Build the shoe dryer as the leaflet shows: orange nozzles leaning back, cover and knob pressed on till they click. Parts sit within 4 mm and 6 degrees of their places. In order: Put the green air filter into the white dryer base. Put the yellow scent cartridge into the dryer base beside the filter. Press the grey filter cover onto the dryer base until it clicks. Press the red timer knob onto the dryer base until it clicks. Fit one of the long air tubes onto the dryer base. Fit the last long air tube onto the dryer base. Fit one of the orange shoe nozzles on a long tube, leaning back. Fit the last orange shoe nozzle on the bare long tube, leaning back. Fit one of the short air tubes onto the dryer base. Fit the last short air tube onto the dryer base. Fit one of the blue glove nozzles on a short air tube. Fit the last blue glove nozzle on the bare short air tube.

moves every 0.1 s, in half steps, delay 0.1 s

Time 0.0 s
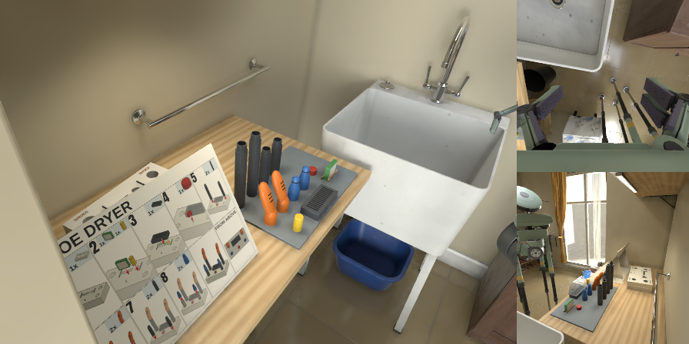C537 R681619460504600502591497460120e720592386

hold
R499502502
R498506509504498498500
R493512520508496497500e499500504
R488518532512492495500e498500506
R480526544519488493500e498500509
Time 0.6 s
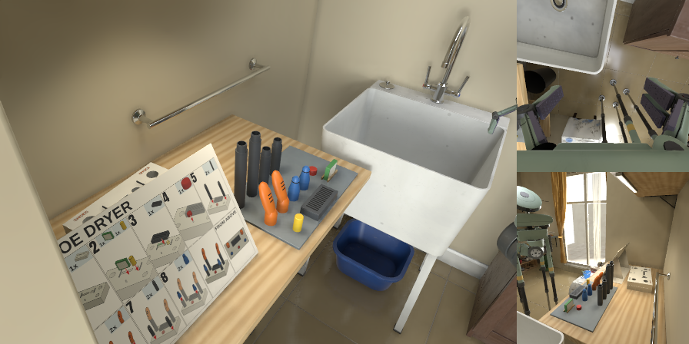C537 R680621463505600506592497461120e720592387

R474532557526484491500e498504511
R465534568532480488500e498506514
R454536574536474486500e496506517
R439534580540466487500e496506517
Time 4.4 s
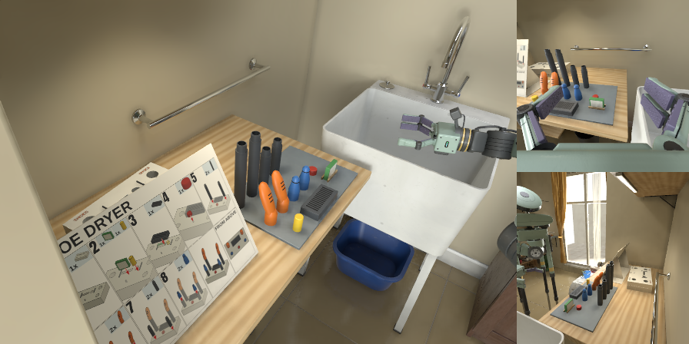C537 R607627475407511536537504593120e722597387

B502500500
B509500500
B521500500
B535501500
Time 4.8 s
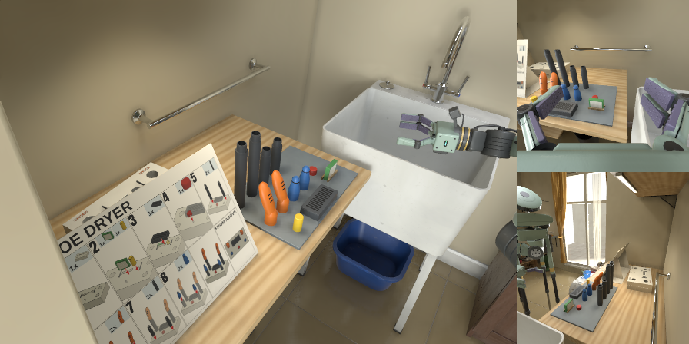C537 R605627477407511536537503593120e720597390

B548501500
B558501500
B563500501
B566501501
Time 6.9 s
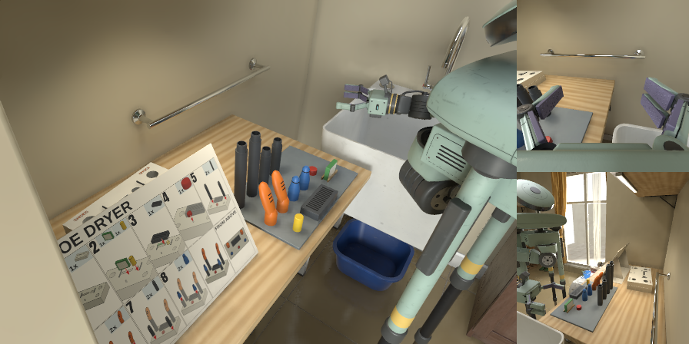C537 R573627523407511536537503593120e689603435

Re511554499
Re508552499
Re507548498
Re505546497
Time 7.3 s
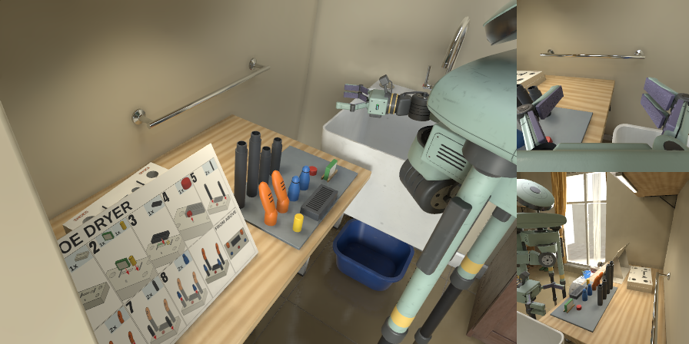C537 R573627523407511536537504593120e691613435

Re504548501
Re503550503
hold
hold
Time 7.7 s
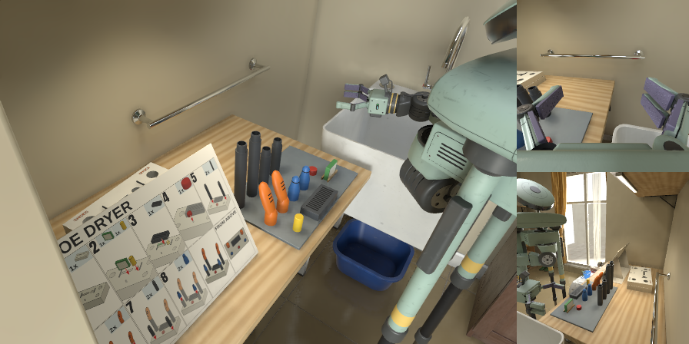C537 R573627523407511536537504593120e692622435

R500502494498494496460
R498508487498486490460
R497512482496476486460
R496516478496470480460
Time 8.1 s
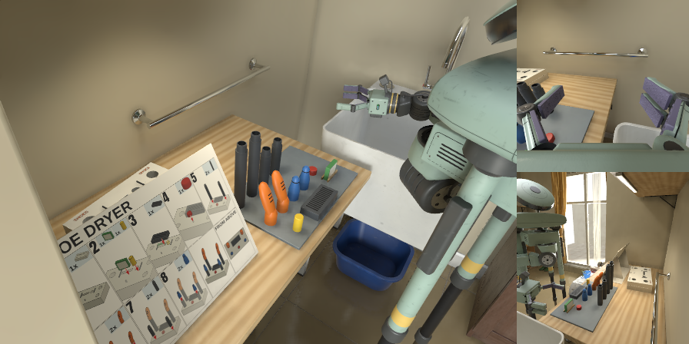C537 R573628521406515530531503595111e691619437

R495516475497468479460
R495516475497468479460
R495516475498466477460e485560548
R495516475500466479460e482562551
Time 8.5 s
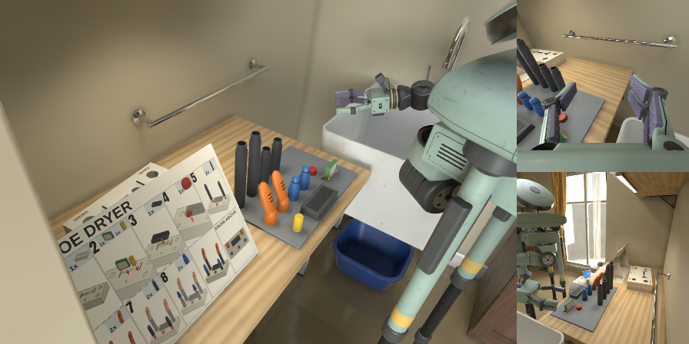C537 R572631516405530507509503600076e689618444

R498518477500468479460
R497514473503468479500
R497516473504468477500
R497514476506468478500
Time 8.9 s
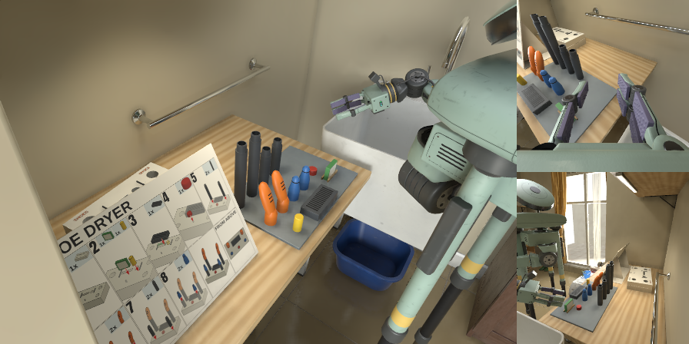C537 R571635511411544486486502599040e685618453

R497514473506466478500
R496516470507468480500
R496516470509468481500
R496516470509468481500
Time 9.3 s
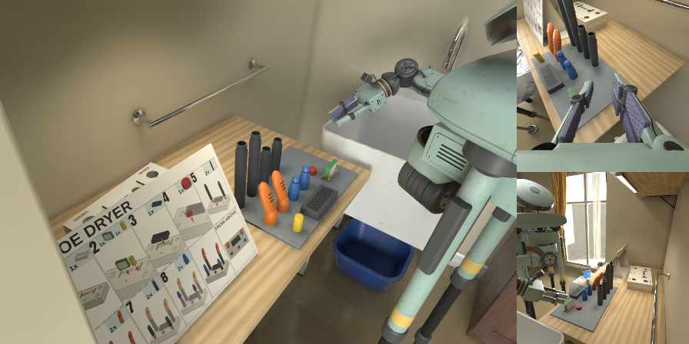C537 R571638505424558469463501593031e679612461

R496516470510468482500
R496516468513468482500e475468526
R496516465513466482500e473466525
R496520465513468482500
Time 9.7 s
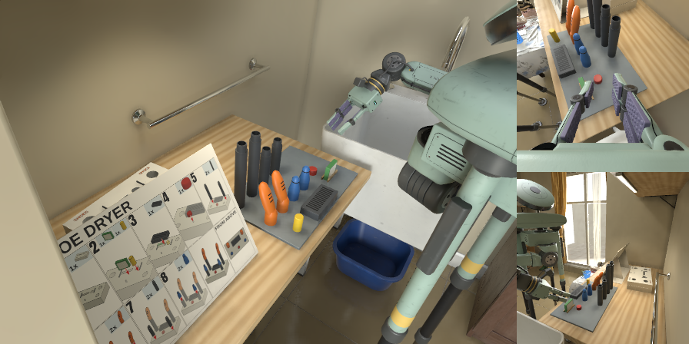C537 R570641498441569459443500582031e674606467

R496524465514468483500
R497528461516468485500
R496536459516468488500
R496540459515470489500
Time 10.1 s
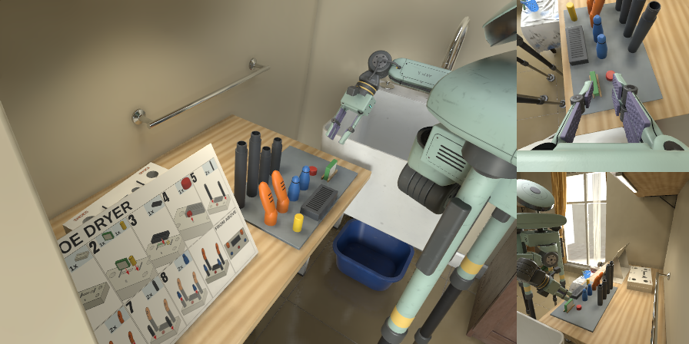C537 R569647491460580455426500567031e670603471

R495536469511478491500
R497526479507488495500
R498514490504494498500
hold
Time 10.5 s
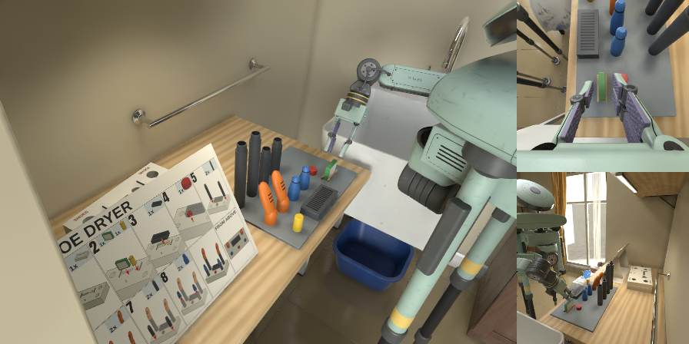C537 R568653485470585456417500556031e668603473

R500500500
hold
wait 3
R500508500
R500518497498500499500
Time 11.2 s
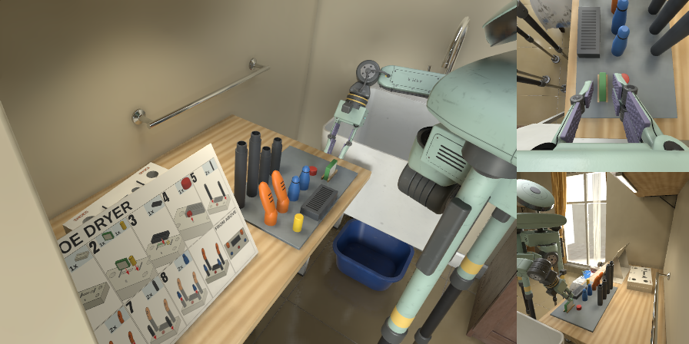C537 R568653485471585456417500555031e668603473

R498530493e500506503
R497536492e500508503
R495534493e500510503
R495522496
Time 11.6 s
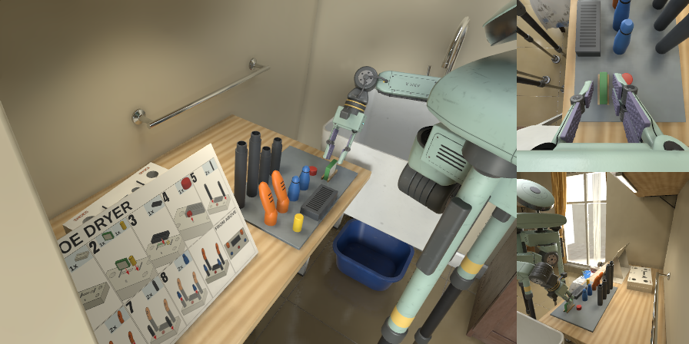C537 R568660483471585456417501555031e668605473

R497512497
hold
hold
R500498500500500500468
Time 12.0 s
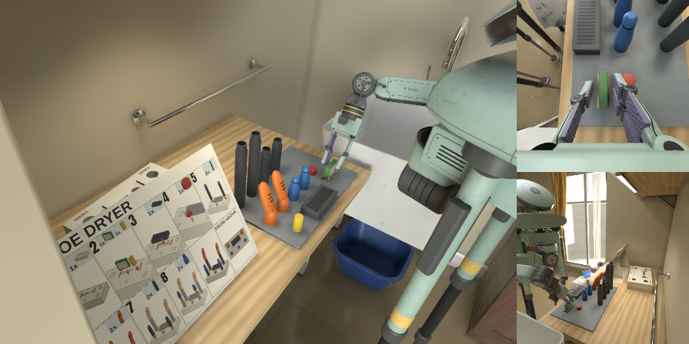C537 R567662483471585456417500555031e667605474

hold
hold
hold
hold
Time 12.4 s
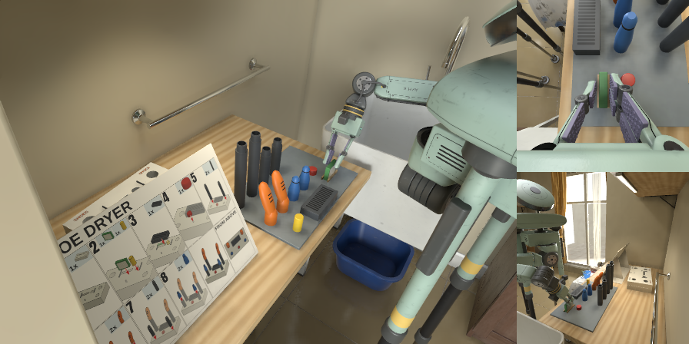C537 R567662483471585456417500555014e667605474

hold
hold
hold
hold
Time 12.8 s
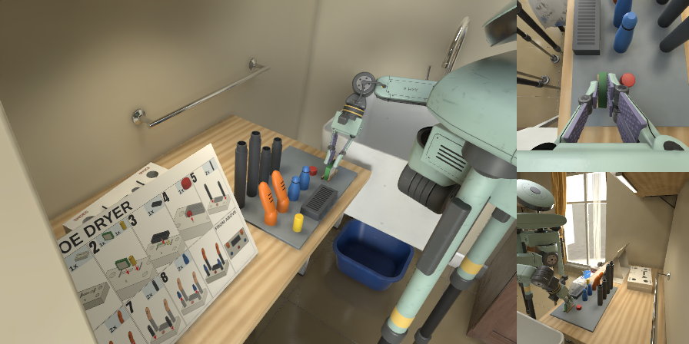C537 R567662483471585456417500555013e667605474

hold
R500488500
R499470502
R489442501
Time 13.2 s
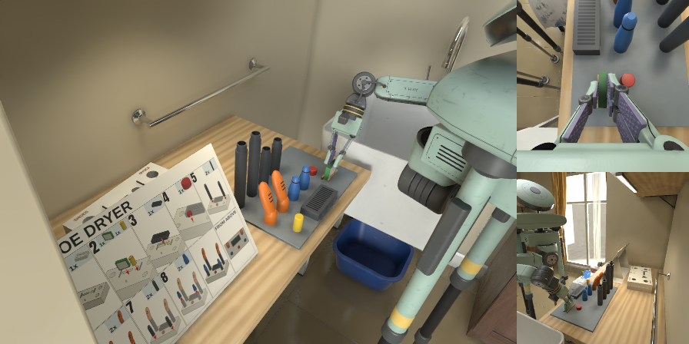C537 R567660483471585456417500555013e667604473

R475420502500498503500
R452412501e460456521
R432414499503498503500e447450528
R415420495503498503500e434454536
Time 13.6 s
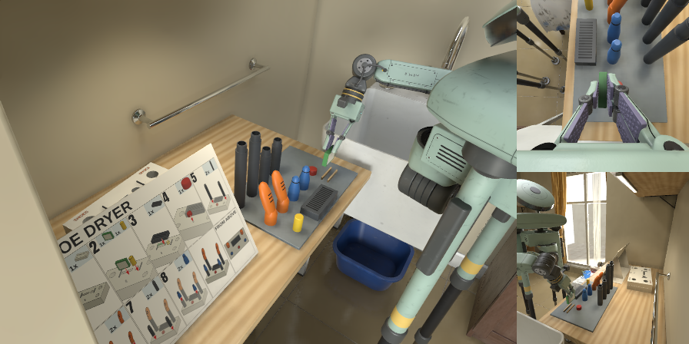C537 R560644483471585456416499554013e660596477

R407428491505498504500e426464539
R401440486502498504500e420490550
R397448482502498504500e414494547
R393456476502498504500e407500546
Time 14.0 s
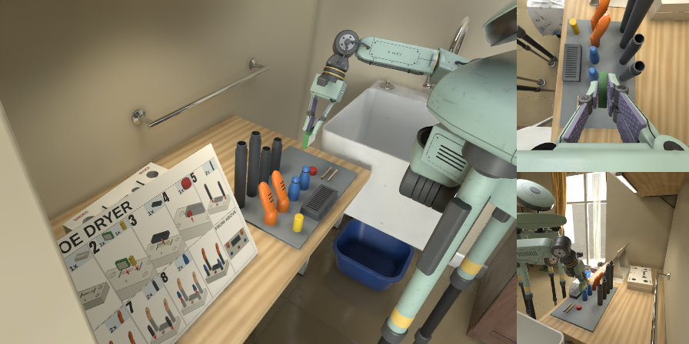C537 R541630481470585457415497553013e643591487

R393462474505498504500e405502539
R392468469505498504500
R393474468503498505500e398496526
R390480462502498504500e395504523
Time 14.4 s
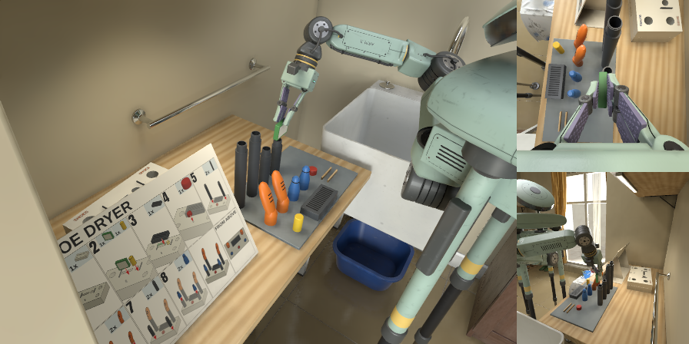C537 R519622475469586459414494551013e622590493

R389484460502498504500e393498513
R392490457e398488502
R392492454505500504500e395500499
R393500452505500504500e393516498
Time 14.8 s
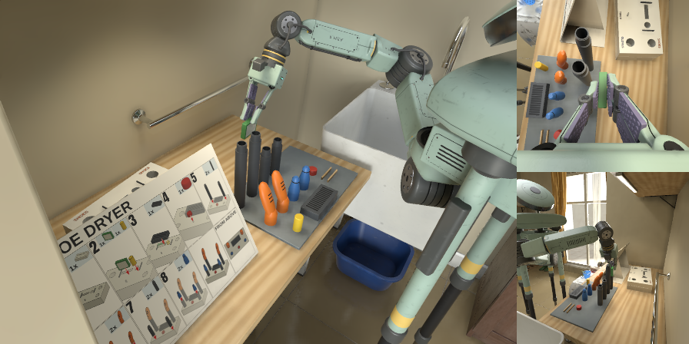C537 R496619467469586459413492549013e599589495

R395504454
R397508451502498504500
R398510446
R397516445
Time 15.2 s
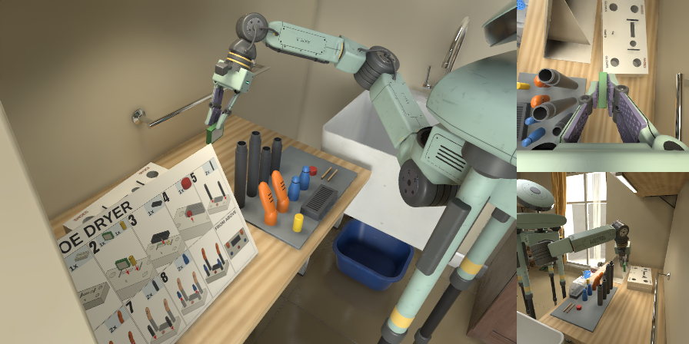C537 R474619456468586460413490548013e577591491

R400520445
R403526445503500503500
R404530443
R404534440502500504500
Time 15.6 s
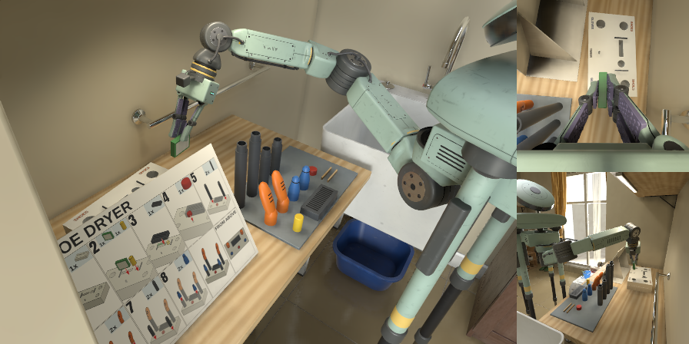C537 R453624444468586461413489547013e557593482

R406538440
R409544440
R415552439
R427558447
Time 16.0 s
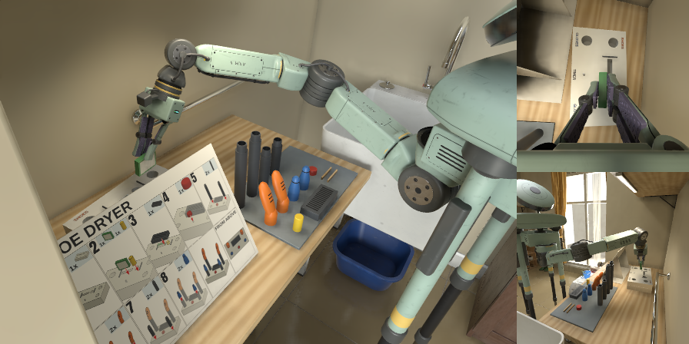C537 R434631431467586460413488547013e539598468

R442562457
R461552474503500503500
R481540489
R493520499
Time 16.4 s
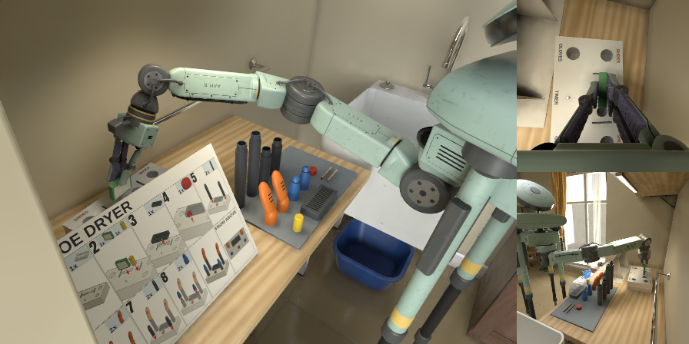C537 R423642423467586461413487547013e532603461

hold
hold
R502500501
Re504490501
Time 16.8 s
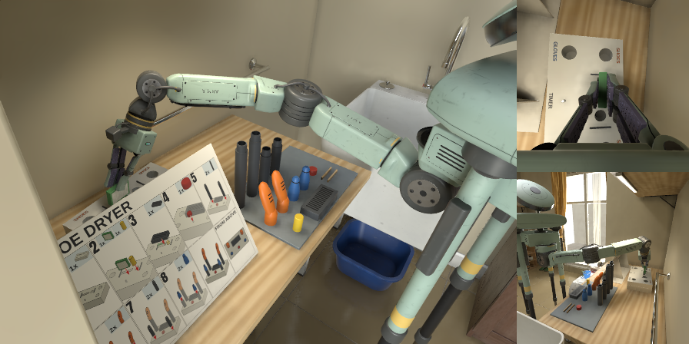C537 R423644423466586462413487547013e532604461

Re501476496
Re505462491
Re506456487
Re506456484
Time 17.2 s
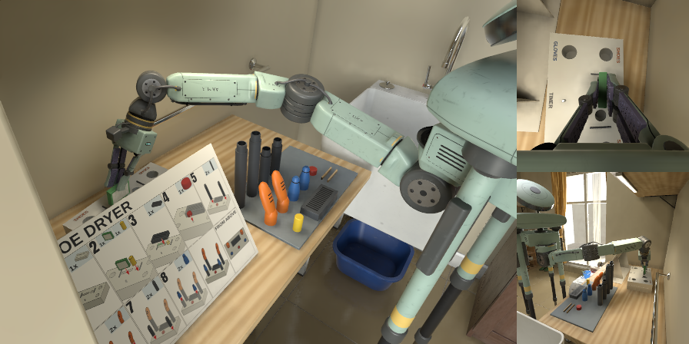C537 R423644423466586462413487547013e533597460

Re503456481
Re503460479
Re503460476
Re501464474
